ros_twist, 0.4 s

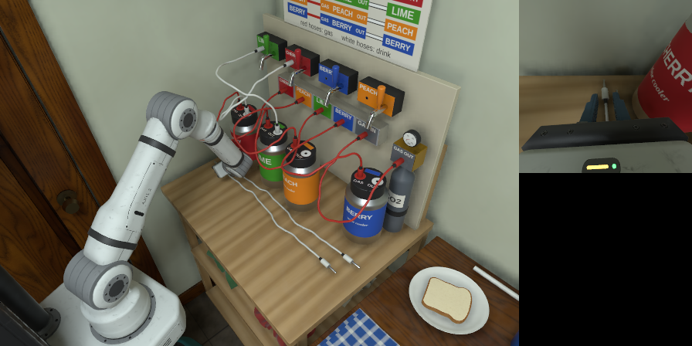R 673 175 51, 37 73 -58, 93 -34 16, 26. Base. Camera -83 -614 966, 57 47 -67, 56 -82 -9

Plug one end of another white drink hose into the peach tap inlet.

twist: {linear: {x: 0.014, y: 0.026, z: -0.016}, angular: {x: 0.00, y: 0.00, z: 0.02}}
gripper: {position: 0.026}
cmd_vel: {linear: {x: 0.000, y: 0.000}, angular: {z: 0.000}}
